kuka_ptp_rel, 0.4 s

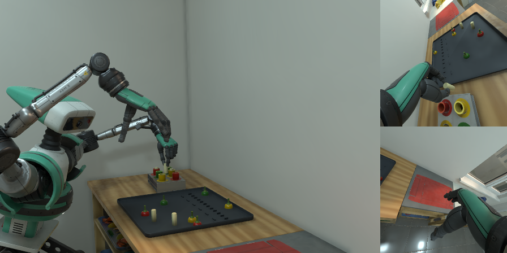R joints 22 119 34 92 114 -88 17, 458 -382 392, 0 0 -100, 100 0 0, 96, tips 15 -12 123, 21 106 124, 4 106 125, -13 107 122, -28 104 102. L joints 109 89 -77 88 120 -84 -53, 488 453 140, 1 -1 -100, -58 82 -1, 5, tips 15 -32 124, 16 -61 126, 6 -44 69, -10 -41 61, -21 -40 55. Torso joints 130. Base. Camera 551 -1578 579, 3 99 -13, 100 -3 -3

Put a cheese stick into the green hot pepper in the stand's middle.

L: PTP_REL {A1 -0.94, A2 0.67, A3 2.63, A4 -13.71, A5 -0.06, A6 -8.62, A7 -11.64}
L: GRIP(0.0)
